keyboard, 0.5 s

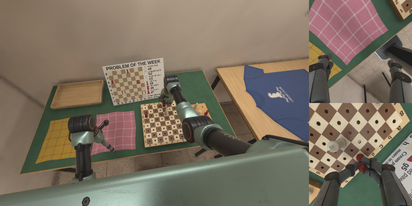R 77 750 490, -7 100 7, -80 -9 59, 2, tips 0 -9 144, 12 10 146, -12 9 146. L -273 671 185, 0 100 0, 80 0 -61, 126, tips 0 75 145, 12 -74 147, -12 -74 147. Base. Head -9 57. Camera 829, 0 84 54, 100 0 0

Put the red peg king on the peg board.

R> a1 r9 z31 thumb 0 -30 7 index 0 26 5 middle 0 29 5
